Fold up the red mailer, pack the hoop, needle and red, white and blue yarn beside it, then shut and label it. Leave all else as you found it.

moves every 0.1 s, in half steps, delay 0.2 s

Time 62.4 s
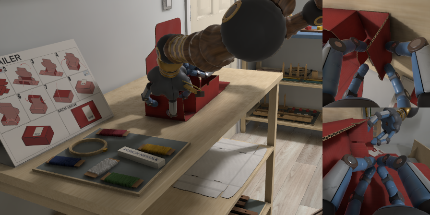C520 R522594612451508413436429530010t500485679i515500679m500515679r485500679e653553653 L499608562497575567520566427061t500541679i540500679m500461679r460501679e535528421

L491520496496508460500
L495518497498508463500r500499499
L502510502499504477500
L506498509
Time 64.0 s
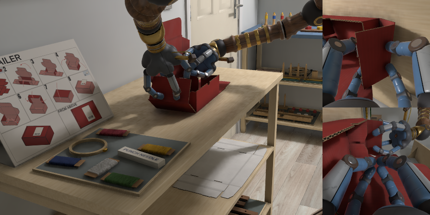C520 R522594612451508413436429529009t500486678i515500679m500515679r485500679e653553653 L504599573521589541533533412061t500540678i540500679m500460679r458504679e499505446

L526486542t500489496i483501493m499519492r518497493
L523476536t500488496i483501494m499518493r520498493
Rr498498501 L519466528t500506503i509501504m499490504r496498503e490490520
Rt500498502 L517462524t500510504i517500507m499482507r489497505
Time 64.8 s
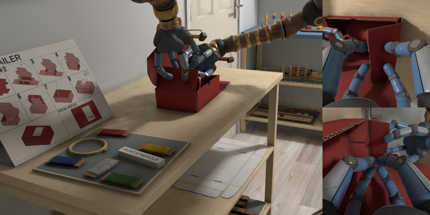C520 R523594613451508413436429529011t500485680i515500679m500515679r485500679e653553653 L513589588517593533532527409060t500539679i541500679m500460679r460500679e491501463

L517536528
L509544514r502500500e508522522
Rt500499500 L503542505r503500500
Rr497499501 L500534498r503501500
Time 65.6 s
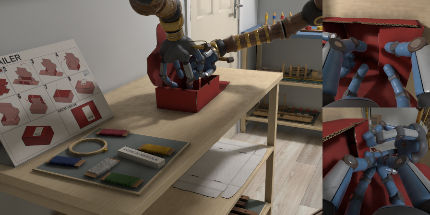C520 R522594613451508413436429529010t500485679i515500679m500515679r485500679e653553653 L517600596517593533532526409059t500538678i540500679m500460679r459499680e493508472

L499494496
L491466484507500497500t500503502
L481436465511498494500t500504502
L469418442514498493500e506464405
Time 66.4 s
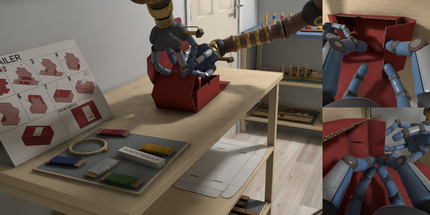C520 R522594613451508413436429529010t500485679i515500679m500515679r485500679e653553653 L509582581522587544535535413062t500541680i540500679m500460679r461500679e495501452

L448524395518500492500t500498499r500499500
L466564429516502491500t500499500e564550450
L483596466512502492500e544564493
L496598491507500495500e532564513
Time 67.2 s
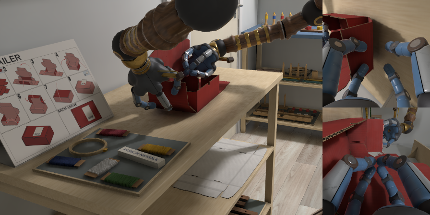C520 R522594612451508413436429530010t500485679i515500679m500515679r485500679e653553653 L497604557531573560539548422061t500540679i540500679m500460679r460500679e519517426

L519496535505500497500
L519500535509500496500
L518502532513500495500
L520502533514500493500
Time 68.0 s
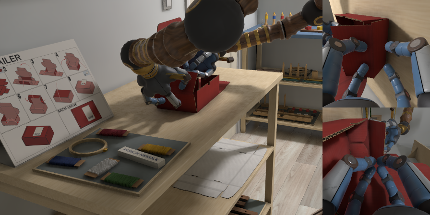C520 R522594612451508413436429529010t500485679i515500679m500515679r485500679e652553653 L504604572535564569542554428060t500540679i540500679m501460679r460500679e523528433

L515494528479500512500
L512494521481500510500
Rr497498502 L512496521481500510500
Rt500500501 L514498523478500510500
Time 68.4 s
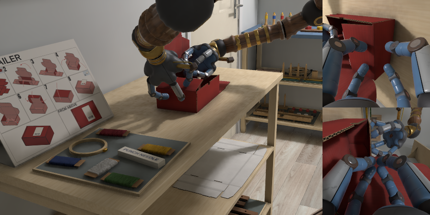C520 R522594613451508413436429529011t500485679i515500679m500515679r486500678e653553653 L508603579529577557538546420059t500540679i540500678m500461678r460500679e510519440

Rr497498502 L515500524475500511500i500500501
L511506517477500512500
L506508509479500512500
Rt500499500r497497501 L505508507479500512500e470478555
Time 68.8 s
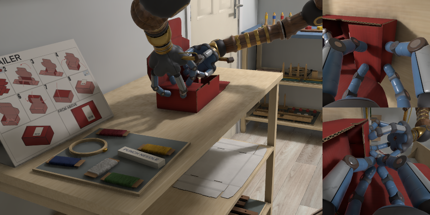C520 R522594613451508413436429529010t500485680i515500679m500515679r485501679e653553653 L510602583523587544535535413059t500540679i540500679m500461678r460500679e501513451

L505508507479500512500
R504508499 L503512505480500510500
R504506499t500499500 L503512505480500510500i501501500
Rt500499499 L505512505477500512500
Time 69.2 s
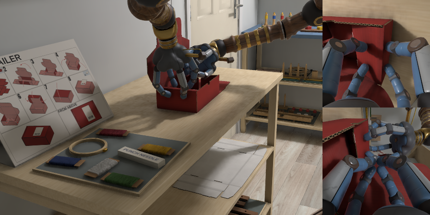C520 R522594613451508413436429529010t500485679i515500679m500515679r485500679e653553653 L510604584516593532533526409060t500540679i539500679m500460679r460500679e495508462

R504504499 L505514505477500512500
R504504499r497498500 L505522505475500513500
R505502497 L503526505475500513500t500500499
L502528502484500509500
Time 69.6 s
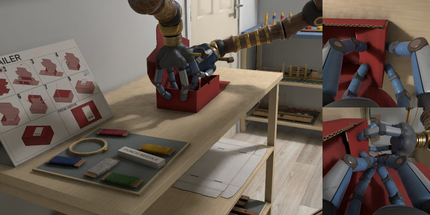C520 R522594613451507413436429530010t500485678i515500679m500515679r485499679e653553652 L511607584508598517531513406060t500540679i540500679m500460679r460500679e492506474

L502528498493500505500e502504529
Rt500500501r498499501 L501528496t500499500
L501526496498500502500m499501500
Rr499500501 L501516496
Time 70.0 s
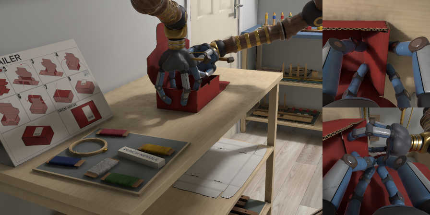C520 R523594613451506413437429531011t500485678i515500679m500515679r484499679e653553652 L511613585502600504531503405061t500540678i540500679m500460679r460501679e491506486

hold
Lt500499500i499501500
Rr500499500
Lt500497500r503500500
Lt500496500i501500500r505500500
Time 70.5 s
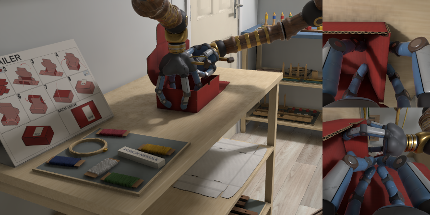C520 R523594613451506413437429531010t500485679i515500679m500515679r484500679e653553652 L511616584501600503531503405060t500539679i540500679m500460679r460500679e491507487

L499500496t500501500i501500500
Rr500498500 Lt500494498i490500497m500510497r509500497
L499500494t500483492i473500488m499527488r524500488
L497500493t500473486i460500478m499540478r537500478
L499498494t500475486i467500480m499534479r535499477
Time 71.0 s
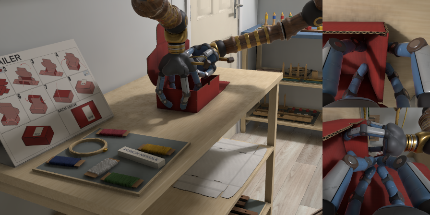C520 R523594613451506413437429531010t500485679i515500679m500515679r485500679e653553652 L510616584501600503531503405052t500536678i537500678m501464678r466500678e491507486

L499498494t500479488i478505487m495524486r529496481
L499498496t500484492i483503491m497518490r520494489
Lt500489496r517493492
L499498496i483503490m498518489r516493492
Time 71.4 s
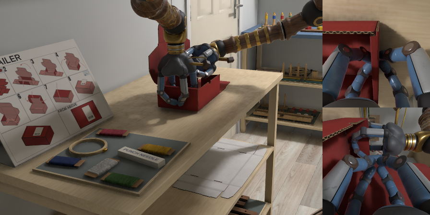C520 R523594613451506413436429531010t500485679i515500679m500515679r485500679e653553652 L510616582501600503531503405012t500518670i513498666m502487667r485504668e491507485

Lt500490494i482503488m498519487
Rr499499500 Li481503486m498520485r515492490
Lr514492491
Rt500500499 L500496498i480503485m498520484r514491491
Lt500491494m498521483r513491492
Li480503484r513490492
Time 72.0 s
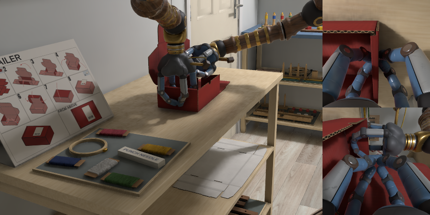C520 R523594613451506413436429531010t500485679i515500679m500515679r486500678e652553652 L510616582501600503531503405011t500518672i513497668m503487669r485504671e491507485

Rt500499501r498500501 Li479504484r512490493
Lt500491495i479504483m499522482r512489493
Rt500498501 Lt500492495m499522481r511489494
Li478504482m499523481r511488494
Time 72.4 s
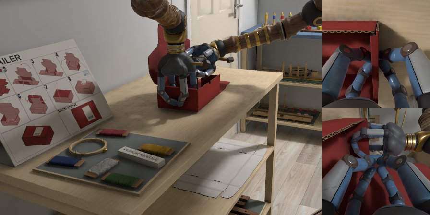C520 R523594613451506413436429531009t500486678i515500679m500515679r486500678e652553652 L510616582501600503531502405011t500518672i513497668m503487669r485504671e491507485

Lt500492495m499523480
Li477504481r510487495
Rt500499501r498499501 Lt500495497i480504483m499521482r507487497
R505506497 L501502496498500500500t500498499i483504486m499518485r503487499
R505508497 L500504498496500501500t500501501i485504488m500516487r501488500
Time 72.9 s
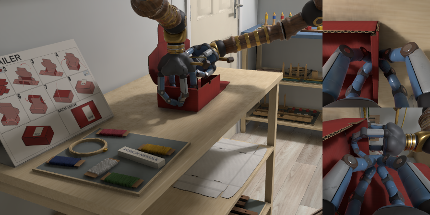C520 R523594613451506413436429531010t500485679i515500679m500515679r485500679e652553652 L510616582501600503531502405011t500518672i513497668m503487668r485504671e491507485

L500506498493500503500t500502501i496503499m499514488r499489501
R504508499 L502508500491500506500t500500499i497502500m498503499r504492497
L502512500486500507500t500500499i498502500m498502499r503492497
R502508498 L502516500484500507500i499502500m498502500r502492498
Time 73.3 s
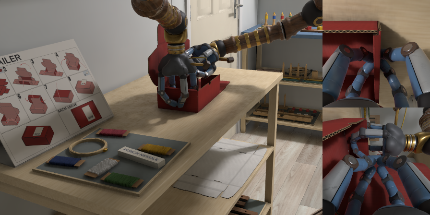C520 R523594613451506413436429530010t500485679i515500679m500515679r485500679e652553652 L510617582500600500531500405013t500520673i513498668m502487668r484503672e491507488

Rr499498500 L502518500486500507500t500501501m498502500r501493500
L502518502488502508500t500503502i495504496m497507495r497491503
L502514502489502506500
L502510498491500504500i495503497m498506496r499493501e503498533
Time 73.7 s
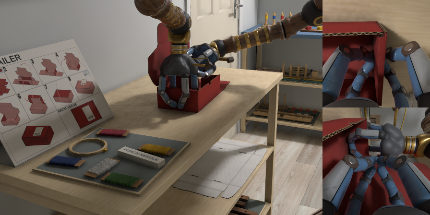C520 R523594613451507413436429530010t500485679i515500679m500515679r485500679e652553652 L510618582494599489532492406015t500520673i515498669m502485670r483502671e492507497

Li497502499m499504498r503494499
R505508497r497499501 L501506496t500495497i501501502m499499501r509499494
Rt500498500
Li500501501m498500501
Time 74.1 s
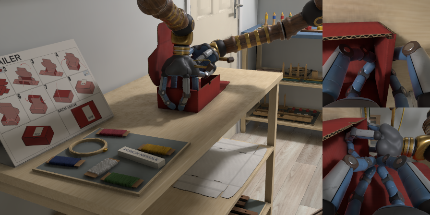C520 R523594613451507413436429530010t500485679i515500679m500515679r486500678e653553652 L510620583491598484532487406017t500523674i513499668m501487668r479501674e492506503

Lt500495499i494502498m498505499r509498496
Lm498506498r508498497
Rr497499501
R504506499t500495500i504500499m500504500r493499501 L502502498t500498499i495501498m499504498r506498498
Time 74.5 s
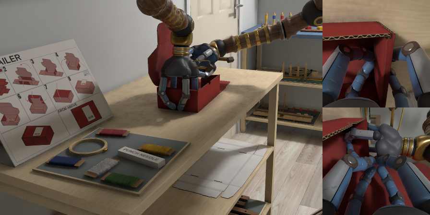C520 R522594613451507413436429530010t500485679i515500679m500515679r486500679e653553652 L509620582491598484532487406015t500520673i515498670m502486670r481502672e492506503

R503494496t500488500i510500500m500509500r486499501 L502498498t500499499i499500499m500501499r502499499
R501478494t500481500i515500500m500514500r479499501 L502494498t500501500i501500500m500499500r499500500
R503456495t500477499i518500501m500517501r474500500e505498503 L502492498t500502500i502500500m500498500
R507442504t500484500i517500501m500518501r483501500e513490515 L502490498t500502500i502500500m500498500r498500500
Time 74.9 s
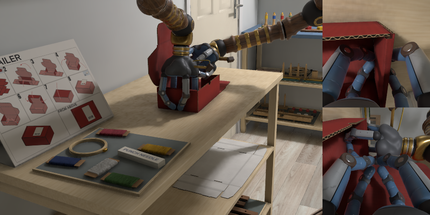C520 R523593613451507413436429530018t500480678i518500678m500518678r481499679e653553652 L509620582491598483532487406015t500521674i515498671m502486670r481502673e492506503

R521450529t500494500i512500500r493501499e516486520 L503492496t500503500i503500500m500497500r497500500
R533466556m500507500r500501500e518484522 L502492498500500498500t500508501i509501502m499490502r491499501
R545482585r502500500e519478528 L502490502509500496500t500512503i515501505m498484505r487499503
R554492605502500500500e518474532 L503488505514500493500t500512503i516501506m498483506r486499504
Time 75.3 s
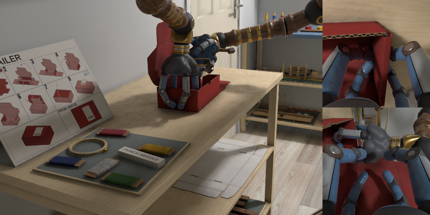C520 R524583615451504413437429532060t500458678i537500679m500537679r458500679e657551655 L510618582491598483532487406020t500523674i517498671m502483670r479502673e492506502

R555502608510502500500e523470536 L502500500509500494500t500509503i513501505m499487506r489499504
R553514599524504501500e533468536 L502512498t500505502i509501503m499492504r493499503
R547526588549510502500e558462535 L502516498502500500500i505501502m499495502
R540534574567516500500e580458527 L500516498t500502501r498500501
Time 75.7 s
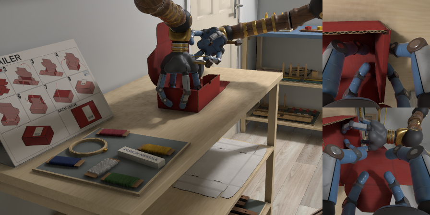C520 R535581637450507414437428531061t500460678i540500679m500540679r460500679e664546661 L510617584495599490531492405051t500537677i534499677m501466676r465501677e491506497

R539540569576520500500e588458519 Li503500502m500495502
R535546567578520500500e585460512 L499512494i505499502
R532546562574520499500e576464506 Li506499503m501493503
R529544557567518500500e566468499 Lm501492503
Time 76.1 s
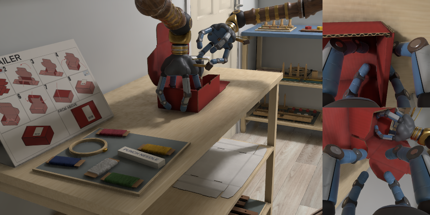C520 R544590656441543432440420502061t500460678i540500679m500540679r460500679e681538666 L510619584495600491531493405055t500540679i536501677m499465677r461500679e492507497

R526546540555514499500 Li507499504m501491504
R525552519541512500500 Li508499504
R516548499524508501500 Lm501490504
R507540485 Li509499504m501489504
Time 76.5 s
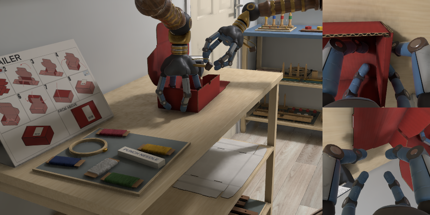C520 R551602670434568469439427470061t500460678i540500679m500540679r460500679e696531666 L510619584496600492531494405056t500540679i537500677m500464677r461500679e492507496

R501532484 Li509499505m501488504
R498526489 Li510499505
R499516494 Lm501487505
Li511499505m501487505
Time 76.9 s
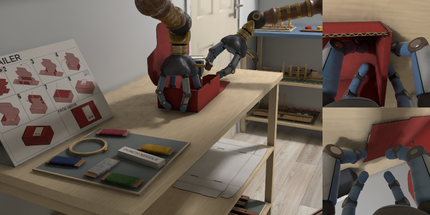C520 R553612669432570478438429465061t500460678i540500679m500540679r460500679e698534661 L510618584496600492531494405057t500540679i537500677m500464677r461500679e492507496

Rt500499501 Li512499505
R500500498 Lm500487505
Rt500498502 Li513499504m500487504
R496500497 Lm499486504
R491500496
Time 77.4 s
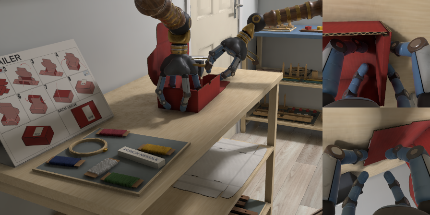C520 R553614669432570478438430465058t500462678i540500679m500540679r460500679e698535660 L510618584496600492531494405058t500540679i537500678m501462678r461500679e492507496

R489500492500498500500t500496501 Li514499505
R492498488
R494498489 Li515499505m499485505
R496496489t500496501
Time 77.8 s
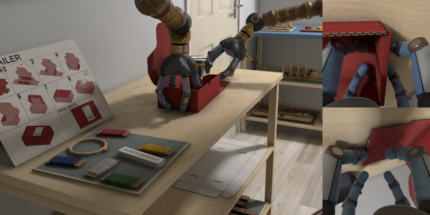C520 R551614668433571478438430464058t500462679i540500679m500540679r460500679e697535661 L510618584496600492531494405059t500540679i537500678m501462678r461500679e492507496

R496494491 Li516499505m498484505
R496494491t500498501
R496488491 Li517499505
R498482489 Lm498483505
